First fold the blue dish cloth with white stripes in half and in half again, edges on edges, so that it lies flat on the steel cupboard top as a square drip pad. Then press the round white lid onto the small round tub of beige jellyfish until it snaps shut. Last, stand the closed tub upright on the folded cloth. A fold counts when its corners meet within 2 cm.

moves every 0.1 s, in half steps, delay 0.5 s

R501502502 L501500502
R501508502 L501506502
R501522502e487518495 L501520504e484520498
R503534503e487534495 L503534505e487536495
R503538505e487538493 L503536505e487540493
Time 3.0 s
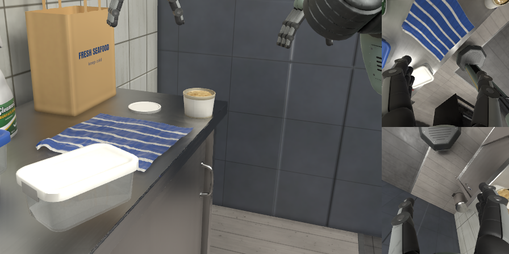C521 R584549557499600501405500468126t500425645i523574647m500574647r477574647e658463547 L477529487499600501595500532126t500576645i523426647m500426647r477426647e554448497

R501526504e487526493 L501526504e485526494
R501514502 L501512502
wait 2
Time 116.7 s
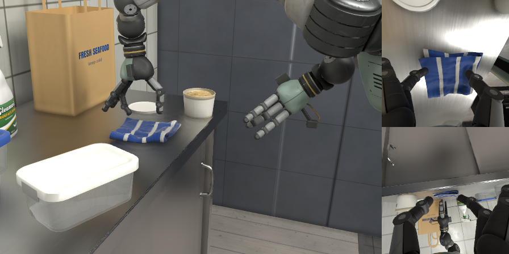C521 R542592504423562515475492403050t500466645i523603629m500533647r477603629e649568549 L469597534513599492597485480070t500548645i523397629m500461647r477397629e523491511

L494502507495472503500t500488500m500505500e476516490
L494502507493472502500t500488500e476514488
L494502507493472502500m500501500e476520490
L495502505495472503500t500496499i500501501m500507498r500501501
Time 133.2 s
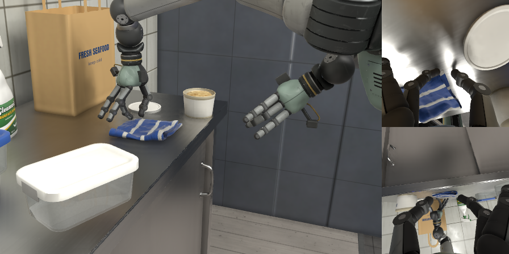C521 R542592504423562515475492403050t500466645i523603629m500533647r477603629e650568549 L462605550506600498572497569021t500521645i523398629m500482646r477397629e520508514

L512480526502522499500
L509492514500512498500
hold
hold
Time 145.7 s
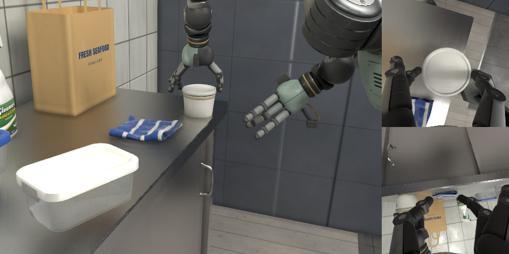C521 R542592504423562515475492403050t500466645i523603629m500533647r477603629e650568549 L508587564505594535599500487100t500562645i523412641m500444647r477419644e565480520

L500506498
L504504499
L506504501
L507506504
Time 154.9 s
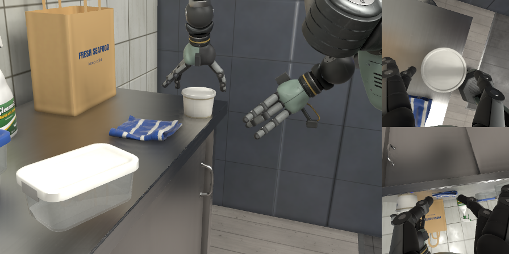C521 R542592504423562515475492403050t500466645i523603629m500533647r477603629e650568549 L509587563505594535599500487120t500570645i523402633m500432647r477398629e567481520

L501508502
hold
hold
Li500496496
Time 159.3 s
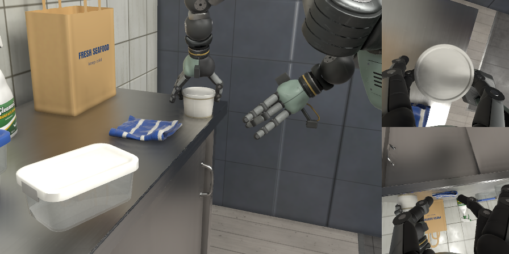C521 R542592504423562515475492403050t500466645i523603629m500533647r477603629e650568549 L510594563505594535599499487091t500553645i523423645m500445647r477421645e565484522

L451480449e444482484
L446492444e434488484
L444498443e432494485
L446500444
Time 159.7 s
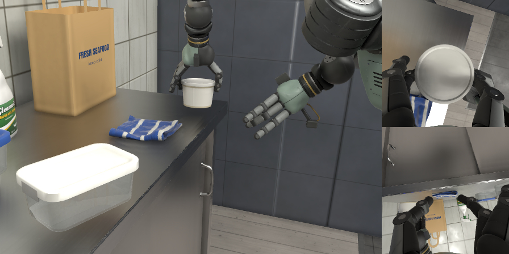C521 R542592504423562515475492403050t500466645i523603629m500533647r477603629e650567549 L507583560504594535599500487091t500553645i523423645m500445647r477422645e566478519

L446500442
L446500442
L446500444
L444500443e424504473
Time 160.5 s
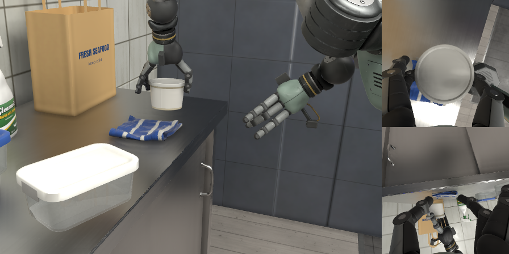C521 R542592504423562515475492403050t500466645i523603629m500533647r477603629e650568549 L483581535505594535599500487091t500553645i523423645m500445647r477422645e544476513

L500530500
hold
hold
hold
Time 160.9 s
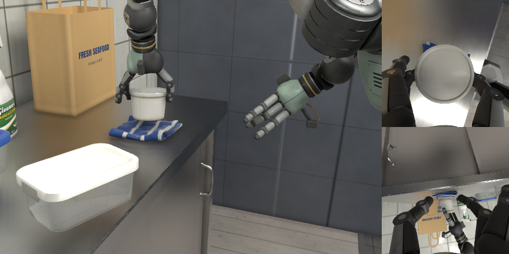C521 R542592504423562515475492403050t500466645i523603629m500533647r477603629e650568549 L473587524505594535599500487091t500553645i523423645m500445647r477422645e532479510

hold
L501502502
L501506502
L501508502
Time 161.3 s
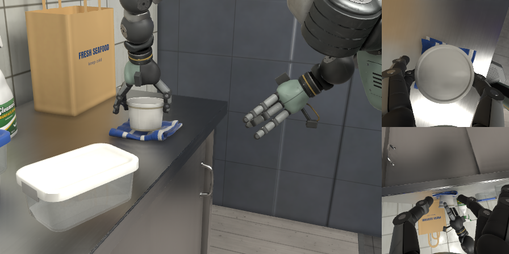C521 R542592504423562515475492403050t500466645i523603629m500533647r477603629e650568549 L473591524505594535599500487091t500553645i523423645m500445647r477422645e531482510

L501508502
L501510502
L503510503
L503510503
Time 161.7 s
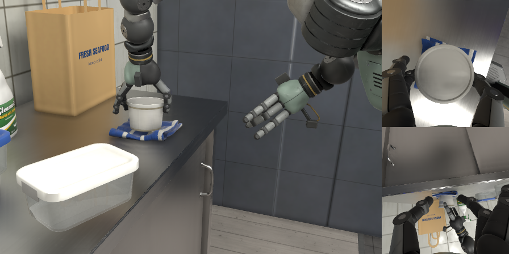C521 R542592504423562515475492403050t500466645i523603629m500533647r477603629e650568549 L473592524505594535599500488091t500553645i523423645m500445647r477422645e530482511

L501498502
hold
hold
hold
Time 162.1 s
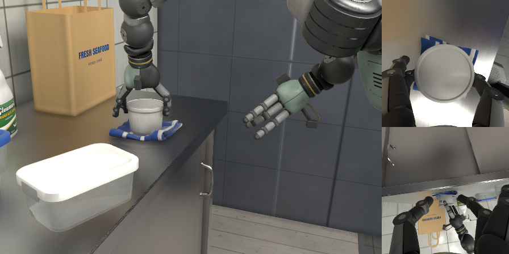C521 R542592504423562515475492403050t500466645i523603629m500533647r477603629e650568549 L473594524504594535599500488090t500553645i523423645m500446647r477422645e530484511

hold
hold
L503502503t500493501m500510501
Lt500499500m500502500
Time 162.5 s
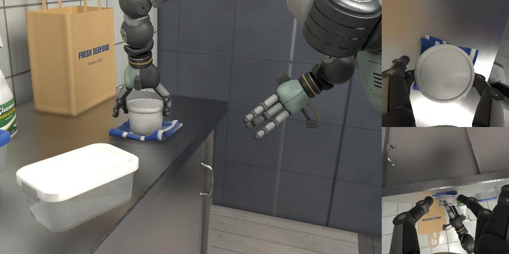C521 R542592504423562515475492403050t500466645i523603629m500533647r477603629e650568549 L473594524505594535599500488090t500553645i523423645m500446647r477422645e530484511

Lt500501500m500499500
hold
Lt500501500
Lm500500501
Lt500504501m500497501
Lt500513501i500489494m500489500r500489494
Lt500515501i500483491m500486499r500486492
Lt500513499m500490499r500486492
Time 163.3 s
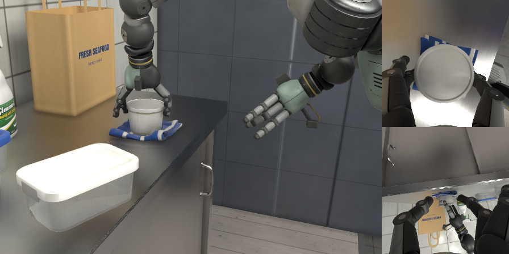C521 R542592504423562515475492403050t500466645i523603629m500533647r477603629e650568549 L473594524504594535599500488095t500555645i523423645m500443647r477422645e530484511

Lt500507499i500488492m500496500r500489492
Lt500503499i500490492r500490493
Lr500492494
L501502502i500495496r500495496
Lr500498498
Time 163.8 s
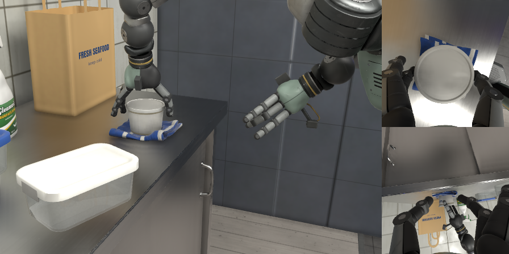C521 R542592504423562515475492403050t500466645i523603629m500533647r477603629e650568549 L473594524505594535599500488120t500568646i523410639m500431647r477411639e530484511

Li500499499
L501502502
hold
L501496502
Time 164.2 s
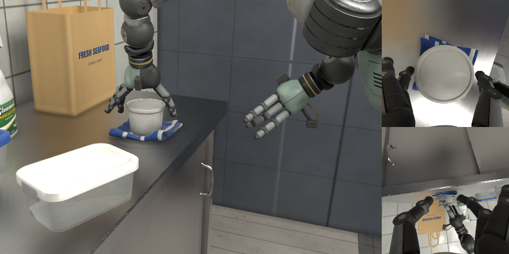C521 R542592504423562515475492403050t500466645i523603629m500533647r477603629e650568549 L473594524505594535599500488126t500573645i523399631m500429647r477399631e530484511

L501480502
L501458502
L503436505
L506422501
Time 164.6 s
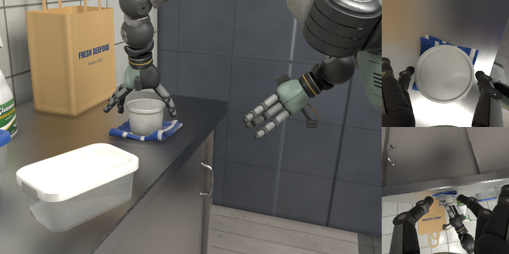C521 R542592504423562515475492403050t500466645i523603629m500533647r477603629e650568549 L473594524505594535599500488126t500573645i523398629m500429647r477398629e530484511

L512416493e513452472
L520418484500500498500e515444464
L528430476e517438455
L533442473e520446460
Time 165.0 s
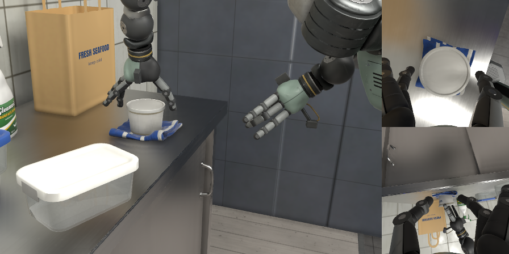C521 R542592504423562515475492403050t500466645i523603629m500533647r477603629e650568549 L473585524504594535599500488126t500573645i523398629m500429647r477398629e533479510

L530458478
L519474488
L507490496
hold
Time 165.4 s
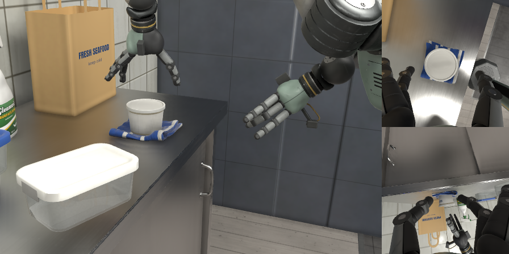C521 R542592504423562515475492403050t500466645i523603629m500533647r477603629e650568549 L476568520504594535599500488126t500573645i523398629m500429647r477398629e540466503

hold
hold
hold
hold
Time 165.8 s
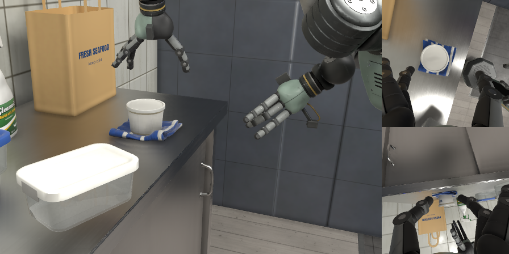C521 R542592504423562515475492403050t500466645i523603629m500533647r477603629e650568549 L481561516505594535599500488126t500573645i523398629m500429647r477398629e545461501

hold
hold
hold
hold
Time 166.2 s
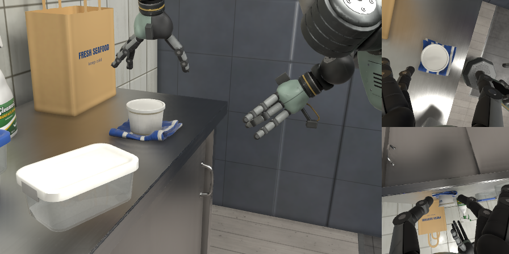C521 R542592504423562515475492403050t500466645i523603629m500533647r477603629e650568549 L481561516505594535599499488126t500573645i523398629m500429647r477398629e545461501

hold
hold
hold
hold
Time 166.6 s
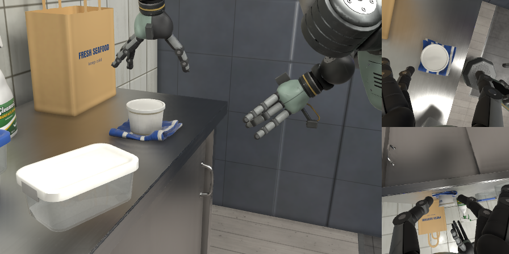C521 R542592504423562515475492403050t500466645i523603629m500533647r477603629e650568549 L481561516505594535599499488126t500573645i523398629m500429647r477398629e544461501

hold
hold
hold
hold
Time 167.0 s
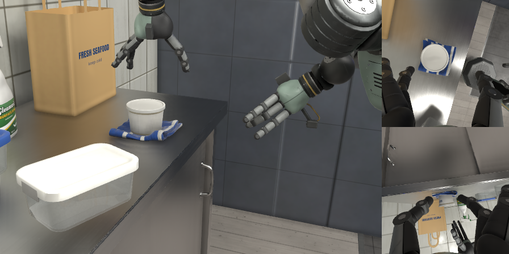C521 R542592504423562515475492403050t500466645i523603629m500533647r477603629e650568549 L481561516505594535599499488126t500573645i523398629m500429647r477398629e544461501

done
